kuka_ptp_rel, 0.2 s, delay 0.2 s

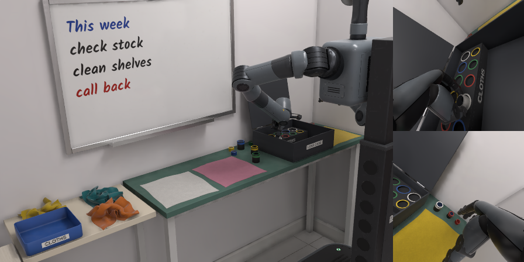R joints -2 -9 22 135 7 -95 -23, 423 -362 196, 0 0 -100, 100 0 0, 96, tips 17 -13 122, 29 106 123, 6 107 125, -18 107 121. L joints 67 47 -111 112 0 -44 83, 469 5 72, 19 9 -98, -70 71 -7, 13, tips 17 -25 123, 25 -65 125, 6 -45 63, -14 -43 56. Torso joints 718. Base. Camera -890 1463 740, 78 -54 -30, -58 -81 -5

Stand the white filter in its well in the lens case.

L: GRIP(15.3)
L: SET_thumb({thumb_x -1.0, thumb_y 3.0, thumb_z 0.0})
L: SET_index({index_x 0.0, index_y -3.1, index_z 0.1})
